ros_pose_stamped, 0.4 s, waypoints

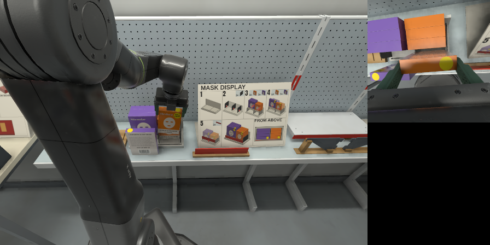R 369 -325 211, 30 -7 -95, -57 -82 -12, 93. Base. Head -36 42. Camera -103 -50 653, 60 -43 -67, -59 -81 0
pose: {position: {x: 0.3689, y: -0.3255, z: 0.2110}, orientation: {x: -0.940, y: 0.303, z: -0.156, w: 0.016}}
gripper: {position: 0.0932}
base: {forward: 0.0000, left: 0.0000, turn_left: 0.000}
head: {pan: -0.629, tilt: 0.739}

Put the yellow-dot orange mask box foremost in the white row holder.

pose: {position: {x: 0.3693, y: -0.3278, z: 0.1955}, orientation: {x: -0.942, y: 0.300, z: -0.148, w: -0.004}}
gripper: {position: 0.0836}
base: {forward: 0.0001, left: -0.0002, turn_left: 0.000}
